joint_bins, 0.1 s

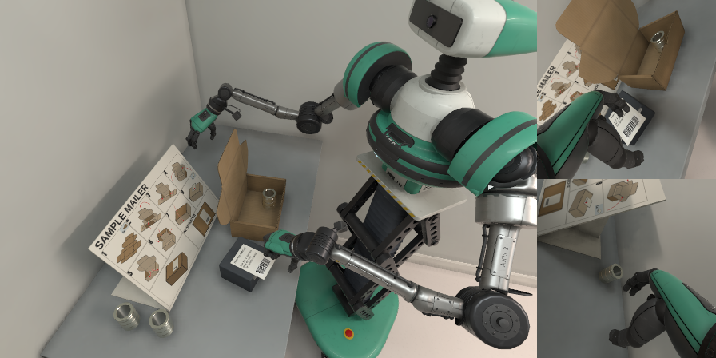R joints 16 32 25 83 39 -75 -48, 488 -539 156, 7 -24 -97, 95 30 -1, 68, tips 15 5 124, 23 88 125, 7 88 125, -10 41 66, -21 39 60. L joints 36 42 -54 109 63 -57 -26, 420 46 137, 12 -2 -99, -28 96 -6, 68, tips 15 -5 124, 24 -88 126, 7 -88 125, -10 -40 66, -21 -39 59. Torso joints 411. Base. Camera 643 443 878, -30 -66 -69, -92 40 2

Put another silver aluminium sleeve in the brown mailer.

142 127 118 112 123 134 128 181 128 128 128 128 128 128 128 128 128 128 128 128 128 128 128 128 128 128 128 128 128 128 180 128 128 128 128 128 128 128 128 128 128 128 128 128 128 128 128 128 128 128
